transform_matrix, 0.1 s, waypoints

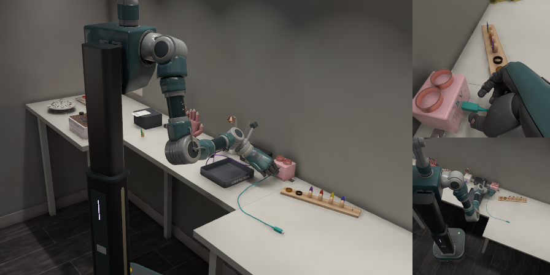R 375 -481 50, 59 -27 -76, -41 -91 1, 16, tips 15 25 124, 15 69 125, 7 43 74, -10 40 66, -22 39 60. Base. Camera -1116 -942 823, 82 43 -38, 48 -88 4
matrix: 0.691 -0.413 0.592 0.375 -0.309 -0.911 -0.275 -0.481 0.653 0.007 -0.757 0.050; gripper: 0.016; thumb: 0.015 0.025 0.124; index: 0.015 0.069 0.125; middle: 0.007 0.043 0.074; ring: -0.010 0.040 0.066; little: -0.022 0.039 0.060
base: 0.000 0.000 0.000

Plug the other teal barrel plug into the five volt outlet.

matrix: 0.609 -0.599 0.520 0.315 -0.451 -0.801 -0.394 -0.487 0.652 0.005 -0.758 0.077; gripper: 0.017; index: 0.015 0.070 0.125; little: -0.021 0.039 0.060
